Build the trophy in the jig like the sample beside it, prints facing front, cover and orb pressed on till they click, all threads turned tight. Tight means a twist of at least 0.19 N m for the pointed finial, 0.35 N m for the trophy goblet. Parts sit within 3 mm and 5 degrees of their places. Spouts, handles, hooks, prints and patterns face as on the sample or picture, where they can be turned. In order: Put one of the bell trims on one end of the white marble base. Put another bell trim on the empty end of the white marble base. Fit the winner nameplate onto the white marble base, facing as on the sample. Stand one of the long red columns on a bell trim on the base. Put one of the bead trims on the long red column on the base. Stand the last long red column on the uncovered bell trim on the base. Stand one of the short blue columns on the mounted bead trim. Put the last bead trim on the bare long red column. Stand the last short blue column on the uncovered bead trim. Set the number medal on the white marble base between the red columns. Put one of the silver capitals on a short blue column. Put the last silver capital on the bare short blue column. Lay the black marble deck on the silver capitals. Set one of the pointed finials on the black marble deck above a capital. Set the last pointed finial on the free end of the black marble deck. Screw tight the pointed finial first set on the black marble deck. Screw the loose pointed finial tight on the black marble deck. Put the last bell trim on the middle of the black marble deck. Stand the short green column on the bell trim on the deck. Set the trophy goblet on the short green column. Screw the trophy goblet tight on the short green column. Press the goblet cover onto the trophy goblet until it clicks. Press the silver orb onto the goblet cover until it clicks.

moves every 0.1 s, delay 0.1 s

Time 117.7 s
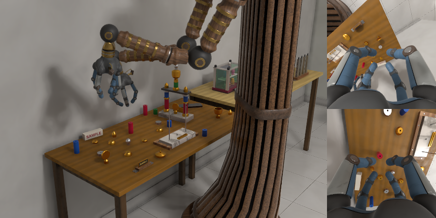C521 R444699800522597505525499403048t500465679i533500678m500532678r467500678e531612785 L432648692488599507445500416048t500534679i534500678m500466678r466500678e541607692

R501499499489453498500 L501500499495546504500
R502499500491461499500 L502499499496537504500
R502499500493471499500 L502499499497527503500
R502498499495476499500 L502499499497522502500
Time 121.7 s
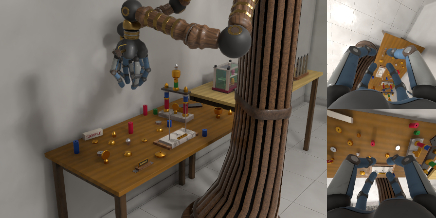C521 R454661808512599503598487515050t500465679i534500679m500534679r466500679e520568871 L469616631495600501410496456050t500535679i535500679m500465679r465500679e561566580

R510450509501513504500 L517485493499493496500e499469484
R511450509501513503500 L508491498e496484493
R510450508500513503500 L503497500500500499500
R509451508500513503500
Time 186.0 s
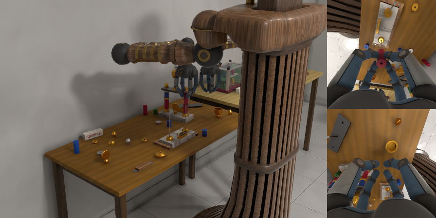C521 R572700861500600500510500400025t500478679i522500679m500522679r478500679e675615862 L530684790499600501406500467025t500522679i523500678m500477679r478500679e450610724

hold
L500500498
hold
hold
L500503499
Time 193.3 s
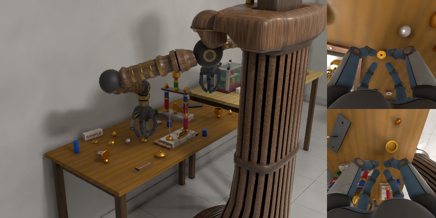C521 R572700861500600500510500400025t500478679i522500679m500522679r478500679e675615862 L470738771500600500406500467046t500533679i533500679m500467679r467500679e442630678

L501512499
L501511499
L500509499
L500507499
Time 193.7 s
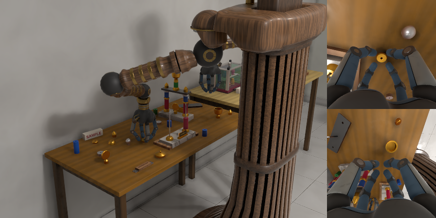C521 R572700861500600500510500400025t500478679i522500679m500522679r478500679e675615862 L470744771500600500406500467046t500533679i533500679m500467679r467500679e443634678

L500505499
hold
hold
Lt500495500i496500500m500505500r505500500
hold
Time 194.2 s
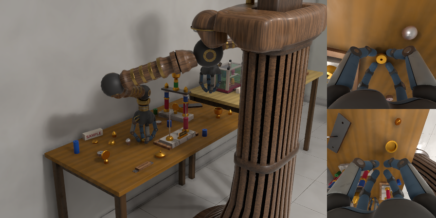C521 R572700861500600500510500400025t500478679i522500679m500522679r478500679e675615862 L470745771500600500406500467046t500533679i533500679m500467679r468500679e443635678

Lt500495500i496500500
Lt500495500i495500500m500505500r505500500
Lt500495500m500505500r505500500
Lt500495500i496500500r505500500
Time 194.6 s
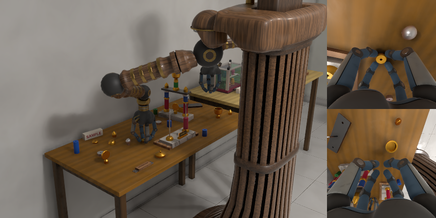C521 R572700861500600500510500400025t500478679i522500679m500522679r478500679e675615862 L470745771500600501406500467035t500528679i528500679m500472679r472500679e443635678

L501502498t500498500i495500500m500505500r505500500
Li499500499m500501499r501500499
Lt500496498i496500497m500505497r505500497
hold
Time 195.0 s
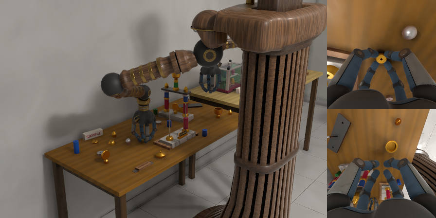C521 R572700861500600500510500400025t500478679i522500679m500522679r478500679e675615862 L470745771500600501406500467030t500525679i526500679m500475679r476500680e443635678

Li496500498
hold
hold
hold
L501495498
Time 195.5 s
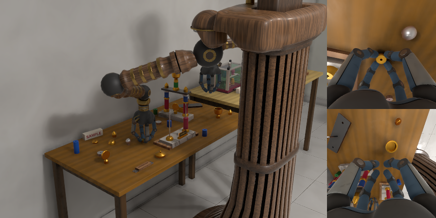C521 R572700861500600500510500400025t500478679i522500679m500522679r478500679e675615862 L470745771499600500406500467029t500524679i526499678m500475678r476500679e443635678

L502486499500502500500
L505472501500505500500i496501499e494481504
L511461502500508500500e492474505
L519456504500511500500e493474509
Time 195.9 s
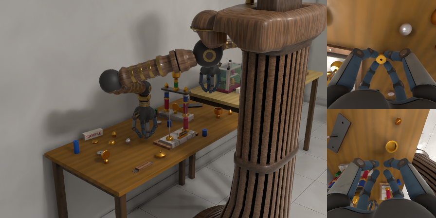C521 R572700861500600500510500400025t500478679i522500679m500522679r478500679e675615862 L472736772499600501404500472029t500524679i526500678m500475678r476500679e442630679

L526456506500513500500e495476514
L530457508500514500500e497478518
L534460509500514500500e500481524
L537463510500514500500e501481527
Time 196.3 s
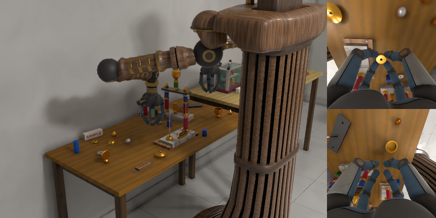C521 R572700861500600500510500400025t500478679i522500679m500522679r478500679e675615862 L483717775499600501400499491030t500524679i526500679m500475678r476500678e439619684

L540465511500514499500e503483530
L541467511500513499500e505485532
L541470511500511500500e507488534
L542471511500508500500e510489537
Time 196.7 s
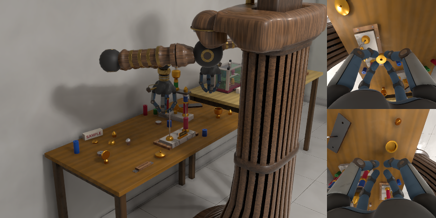C521 R572700861500600500510500400025t500478679i522500679m500522679r478500679e675615862 L501702781499600502401499512030t500524679i526500679m500475678r476500678e440611696

L543472512500505499500e512489538
L542475512
L540478510
L535485509500500500500
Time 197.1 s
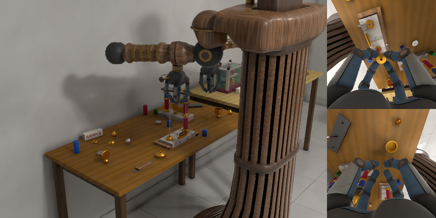C521 R572700861500600500510500400025t500478679i522500679m500522679r478500679e675615862 L519691787499600502402499518030t500524679i526500679m500475678r476500678e445606713

L528492507
L518499504
L509503501
L503503499
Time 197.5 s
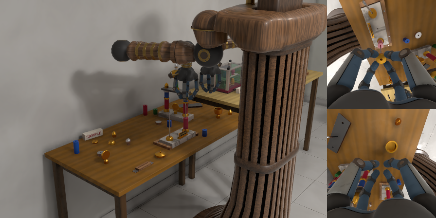C521 R572700861500600500510500400025t500478679i522500679m500522679r478500679e675615862 L530688790499600501402498518030t500524679i526500679m500475678r476500678e450606724

hold
hold
hold
L500502499
L500505499
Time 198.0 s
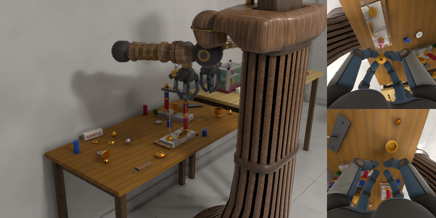C521 R572700861500600500510500400025t500478679i522500679m500522679r478500679e675615862 L531689790499600502402499518030t500524679i526500679m500475678r476500678e450607725

L500508498
L500508498499500500500i496500498m501504499r503500499
L500507499
L500506499
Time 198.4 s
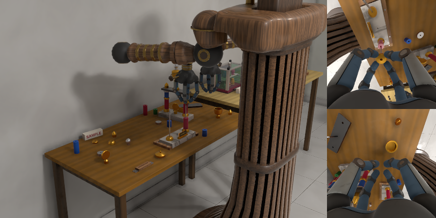C521 R572700861500600500510500400025t500478679i522500679m500522679r478500679e675615862 L530692790499600501402499518030t500524679i526500679m500475678r476500678e451609725

L500505498e501501501
L500503498e500500500
L500501499e500501500
Le500499501
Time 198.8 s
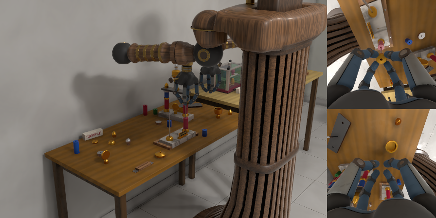C521 R572700861500600500510500400025t500478679i522500679m500522679r478500679e675615862 L530694790499600500402499518030t500524679i525500678m500475679r476500679e451609725

hold
hold
L501502498
L500506498
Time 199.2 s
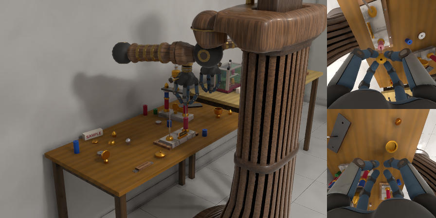C521 R572700861500600500510500400025t500478679i522500679m500522679r478500679e675615862 L530695790499600501402499518030t500524679i525500678m500475679r476500679e451609725

L500511499
L500516499
L500520498
L500521498
